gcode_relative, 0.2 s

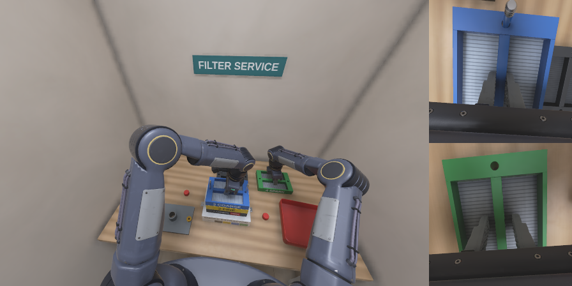R 607 -282 813, 0 -21 -98, -100 -1 0, 34. L 424 0 940, 0 21 -98, 100 1 0, 13. Base. Camera 58 9 1539, 75 10 -65, 13 -99 0

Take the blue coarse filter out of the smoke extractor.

T1 G91 G1 X0.0 Y-0.1 Z21.8
T2 G91 G1 X-0.2 Y-0.2 Z24.6 A0.0 B0.0 C0.0 S7.3
